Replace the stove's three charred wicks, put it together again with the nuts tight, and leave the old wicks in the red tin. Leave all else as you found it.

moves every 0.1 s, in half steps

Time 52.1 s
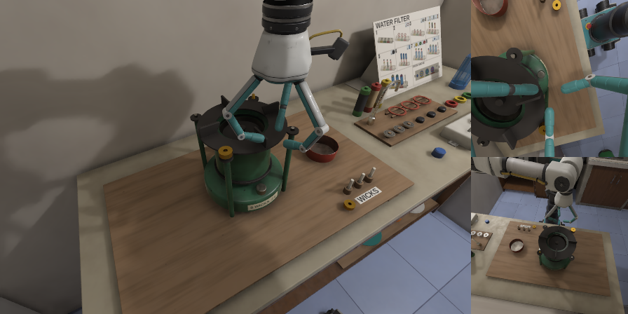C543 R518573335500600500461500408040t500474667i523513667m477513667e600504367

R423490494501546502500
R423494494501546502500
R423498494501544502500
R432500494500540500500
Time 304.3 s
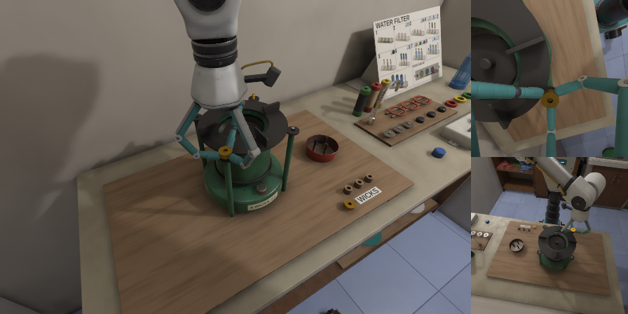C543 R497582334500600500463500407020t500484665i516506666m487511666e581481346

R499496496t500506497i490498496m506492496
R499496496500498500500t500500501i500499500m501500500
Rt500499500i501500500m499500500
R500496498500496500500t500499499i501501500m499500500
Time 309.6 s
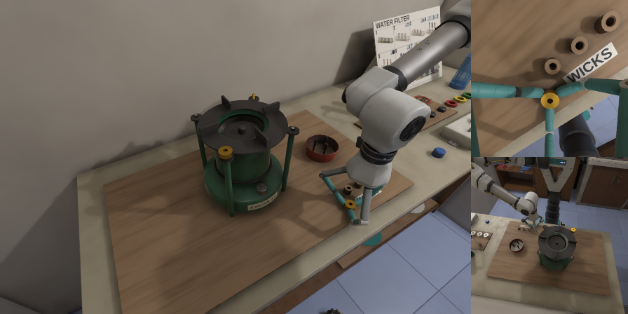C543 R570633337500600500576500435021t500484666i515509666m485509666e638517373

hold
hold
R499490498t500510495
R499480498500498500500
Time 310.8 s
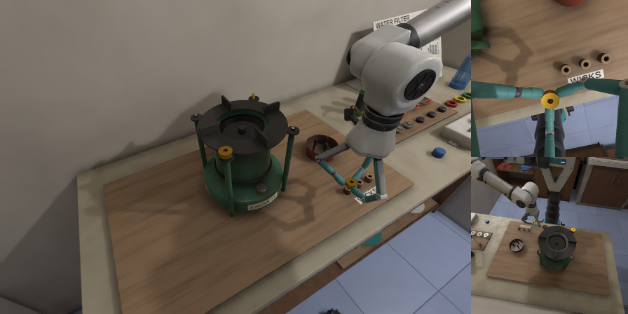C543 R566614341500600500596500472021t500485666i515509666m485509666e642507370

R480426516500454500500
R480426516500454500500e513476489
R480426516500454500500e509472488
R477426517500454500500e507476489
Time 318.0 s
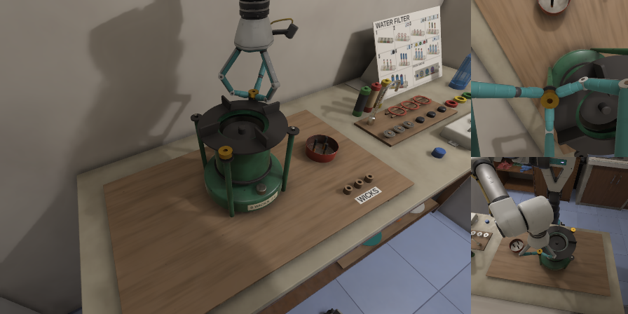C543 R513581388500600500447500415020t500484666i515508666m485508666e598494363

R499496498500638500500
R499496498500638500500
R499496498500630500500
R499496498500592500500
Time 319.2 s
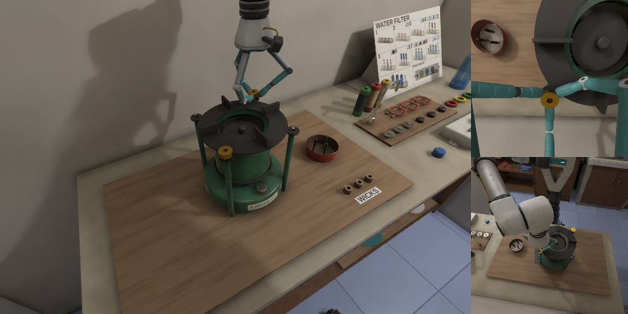C543 R513581388500600500400500502021t500483666i515508666m486508666e597491361

R499496498500486500500t500499500i500500501m500500501
R499498496500476500500t500499500i501500500m499501500
R501498496500452500500t500499499i501501499m499501499
R501498496500424500500t500499499i501501499m498501499
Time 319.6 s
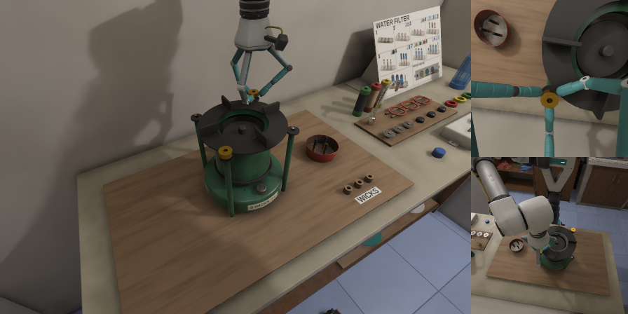C543 R513581388500600500402500482026t500481666i517509666m483509666e597492361

R499498498500396500500t500497500i502501500m498501500
R499498498500380500500i502501500m498501500
R501498496500370498500
R500498498500368500500t500499501i501501501m499501501
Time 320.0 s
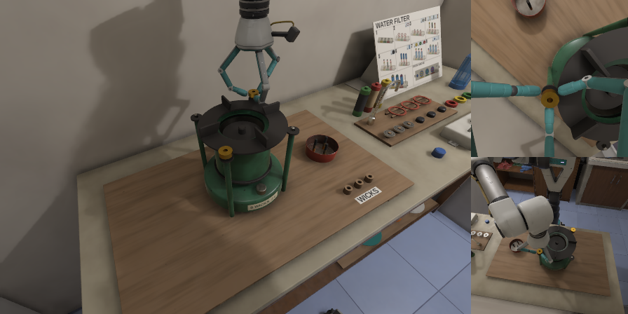C543 R513581388500600500437500422031t500478666i519510666m481510666e599496364

R501498496500366500500m499501501
R499496498500366500500
R499498496500366500500
R499498496502366500500
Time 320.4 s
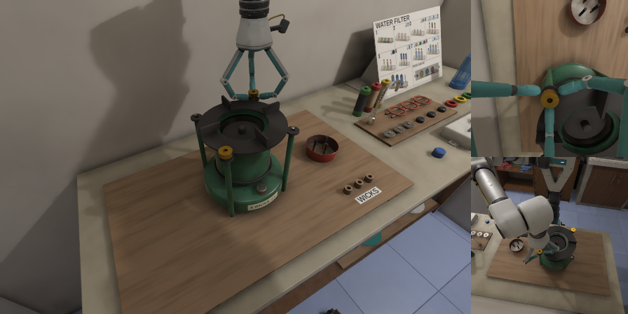C543 R513581388500600500512500401032t500478667i520511667m481511667e599500366

R501498496502366500500e501514506
R500496498500364500500
R499496498500364500500
R497496497500364500500
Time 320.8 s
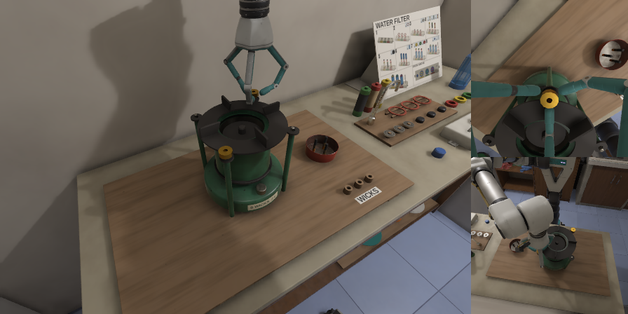C543 R513581388500600500580500440032t500478667i520511667m481511667e600502367

R499498498500366500500
R499498496500366500500
R501498496502366500500
R501498496502366500500e503512505
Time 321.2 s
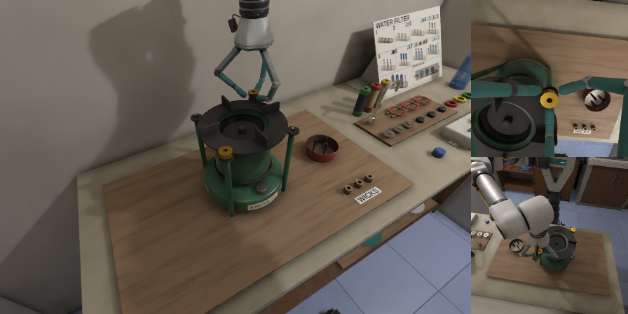C543 R513581387500600500599500516032t500478667i520511667m481511667e600506368

R500498498500366500500
R499496498500366500500
R499498498500366500500
R499498498500366500500
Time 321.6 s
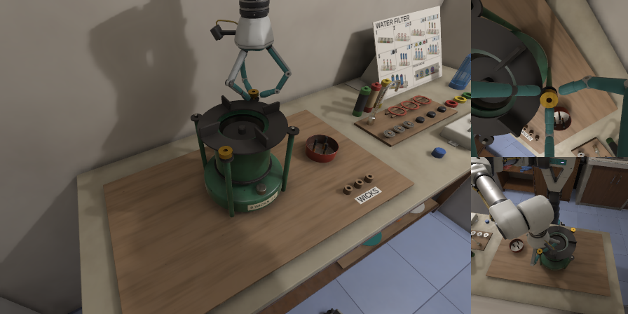C543 R513581388500600500557500582032t500478667i520511667m481511667e601508369

R501498496500366500500
R499496498500364500500
R499496496500364500500e500506502
R501498496500366498500
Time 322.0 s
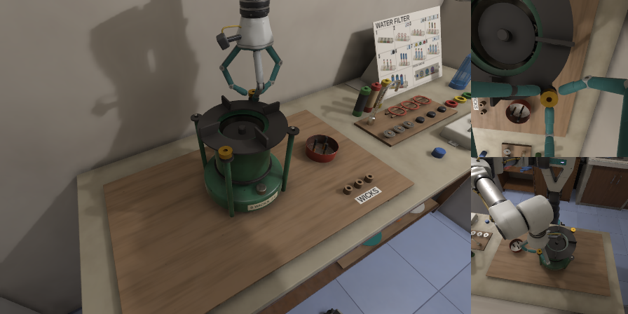C543 R513581388500600500480500598032t500478667i520511667m481511667e601510369

R499496496500366500500
R499498496500372500500
R499498498500410500500
hold
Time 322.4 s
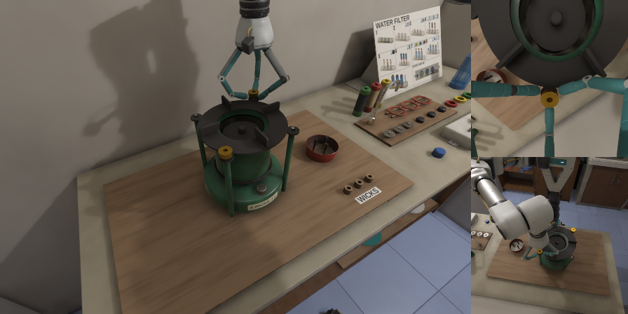C543 R513581388500600500423500564032t500478667i520511667m481511667e601511370

hold
R499496496500496500500
hold
hold
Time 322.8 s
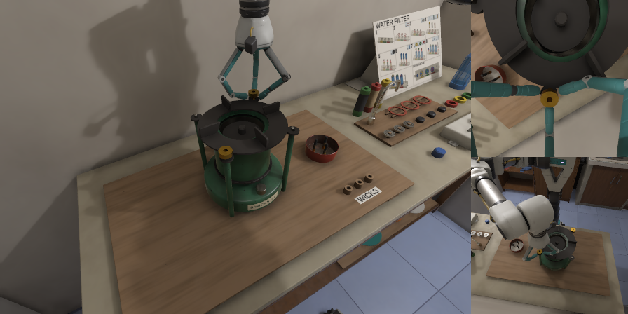C543 R513581387500600500421500561032t500478667i520511667m481511667e600512370

hold
R499498498500504500500t500502500i498499500m502499500
R499498498500506500500t500505500i496498500m504498500
R500498498500514500500i496498500m504498500
R501498496502524500500t500505500i496498500m504498500
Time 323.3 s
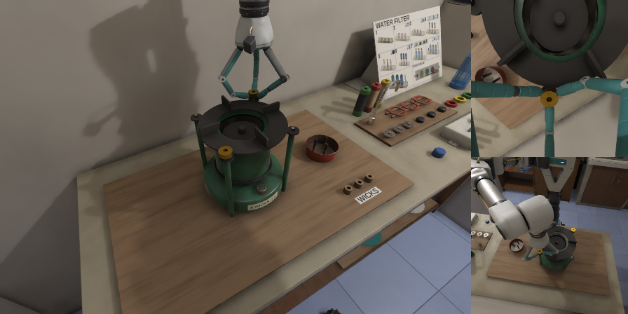C543 R513581387500600500423500564025t500481667i516509667m484509667e600512370

R500498498502548500500t500499500i500500501m504497500
R499498498500576500500t500502498i496498498m503498498
R499500498500602500500t500508495i489494494m509494494
R499498496500620500500t500511494i487493492m510493493
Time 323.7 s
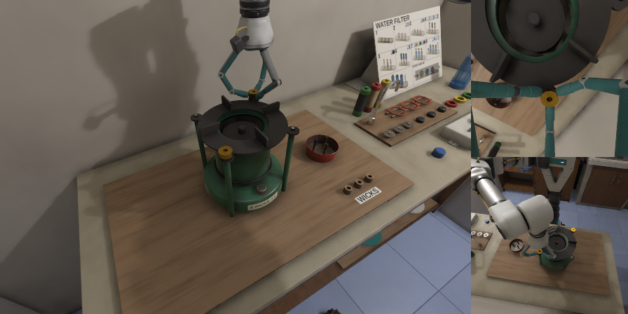C543 R513581388500600500454500589022t500482667i516508667m486509667e601511370

R499498496500630500500
R499496498500634500500i489494494
R499496498500636500500t500510495i487493493m512492493
R499496498500636500500t500512494i485493492m513491492e498480493
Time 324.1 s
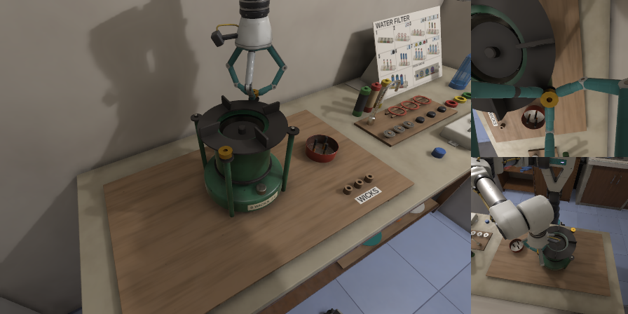C543 R513581387500600500530500595021t500483666i515508666m486508666e601510369

R499496498500636500500t500513493i484492491m515491491
R500496498500634500500
R500496498500634500500i485491491
R500496498500634500500
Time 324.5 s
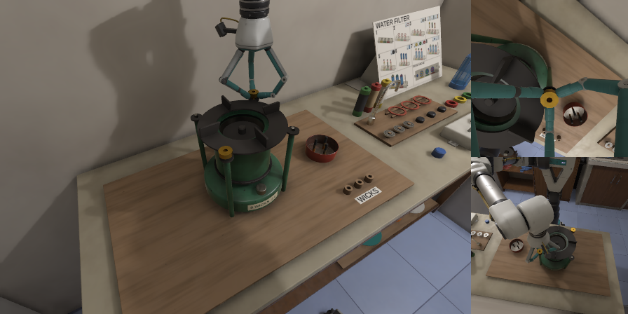C543 R513581387500600500590500545020t500483666i514508666m486508666e600506368

R500496498500636500500
R500496498500636500500
R500496498500636500500e498482493
R500496498500634498500
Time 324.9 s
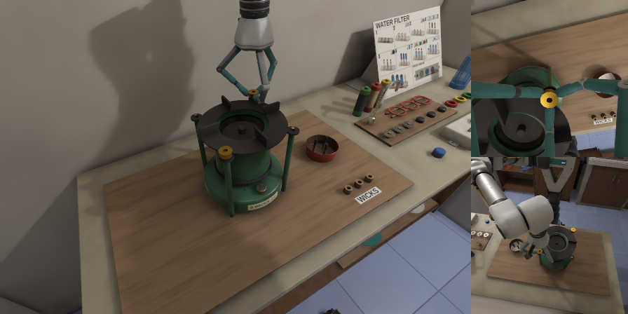C543 R513581387500600500594500466020t500484666i514508666m486509666e600504367

R500496498500634498500
R500498498500634500500
R500496498500636500500
R500496498500636500500
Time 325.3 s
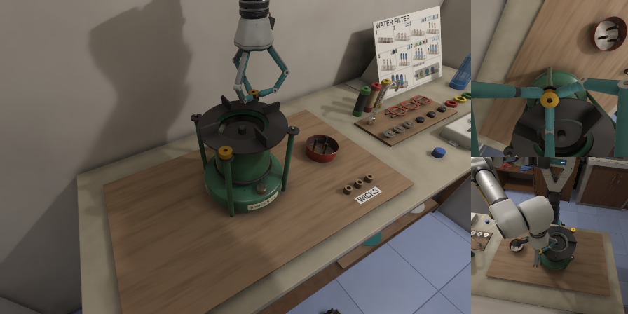C543 R513581388500600500541500409020t500484666i514508666m486509666e600501366

R499496498500636500500
R500496498500634500500e494480490
R501496496500634500500
R501496496500634500500
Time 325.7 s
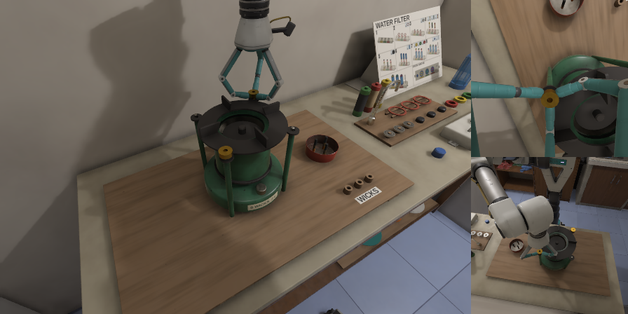C543 R513581388500600500462500407020t500484666i514508666m486509666e599497365

R499496496500636500500
R499496498500636500500
R499496498500636500500
R499496498500628500500
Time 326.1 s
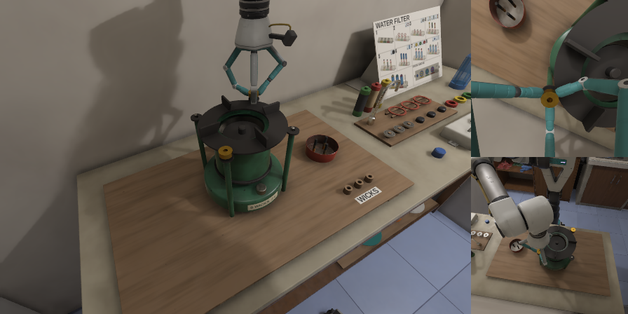C543 R513581388500600500407500464020t500484666i515508666m486509666e598494363

R499496498500590500500
hold
hold
hold
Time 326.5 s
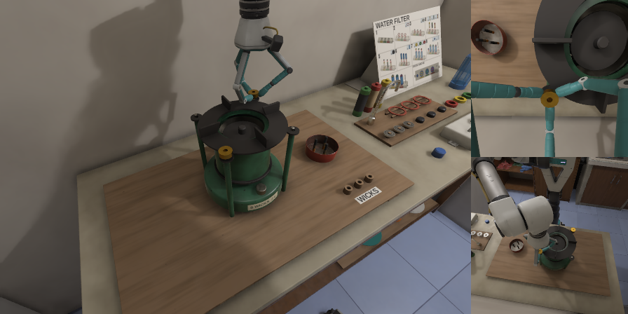C543 R513581388500600500400500502020t500484666i515508666m486509666e598493362

hold
Rt500509495i488493493m511492493
R500496498500496500500t500503498i495498498m504497498
R500496498500488500500t500499500i500500501m500500501
R501496496500476500500t500499500i501500500m499501500
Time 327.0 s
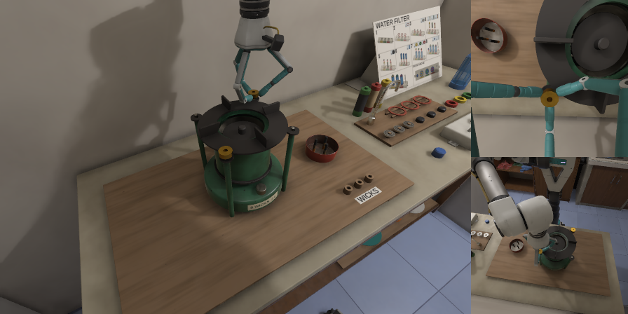C543 R513581388500600500400500498023t500482666i516509668m485509667e598493362

R501498496500450498500t500499500i501500500m499501500
R499498496500424498500t500498500i501501499m499501499e499512504
R499498496500396500500t500497499i502501499m498502499
R499498498500380500500i502501499m498502499
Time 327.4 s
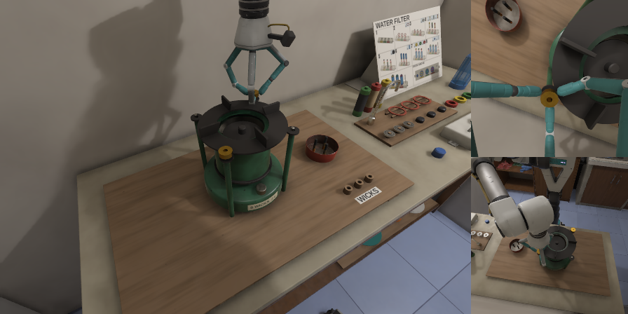C543 R513581387500600500412500453028t500479666i518510667m483511666e598494363

R500498498500370500500t500499500i502501500m498501500
R500498498500366500500t500499502m498500501
R499498496500366500500
R499498496500366500500
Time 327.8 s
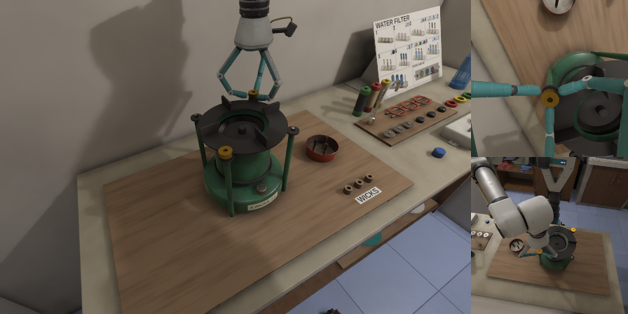C543 R513581388500600500472500404032t500478667i519511667m481511667e599498365

R499498496500366500500e504518507
R499498498500364500500i500500501
R500498498502364500500
R499498496500364500500
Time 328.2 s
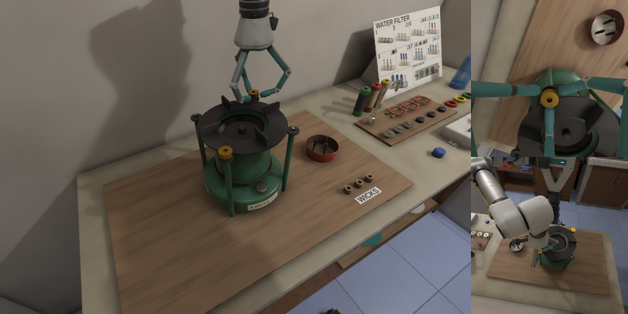C543 R513581388500600500550500413032t500478667i519511668m481511667e600501366

R500498498500366500500
R499496496500366500500
R499498496500366500500
R499498498502366500500e503514505
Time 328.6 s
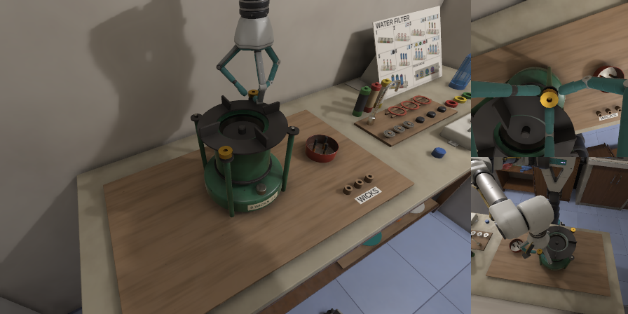C543 R513581387500600500597500476032t500478667i519511668m481511667e600505368

R499498498500366500500
R499498498500364500500
R499498496500364500500
R500498498500364500500
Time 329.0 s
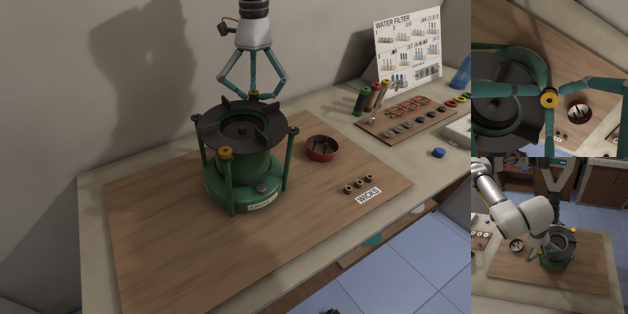C543 R513581388500600500584500554032t500478667i519511668m481511667e600507368

R500496498500366500500e499514504
R501498496500366500500
R499498498500366500500
R499498496500366500500
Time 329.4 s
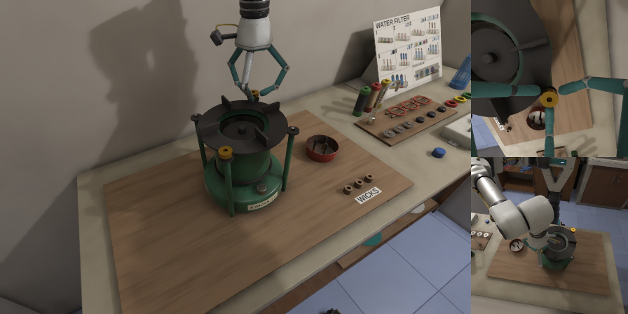C543 R513581388500600500520500598032t500478667i519511668m481511667e601509369

R499498498500366500500
R501498496500364500500e499512504
R499498496500364500500
R499496498500372500500
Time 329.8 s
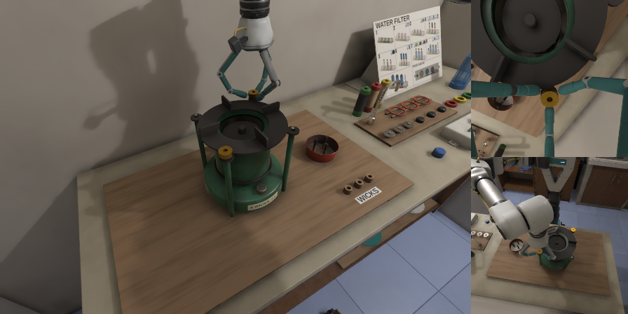C543 R513581387500600500443500582032t500478667i519511668m481511667e601511370

R499498498500410500500
hold
hold
hold
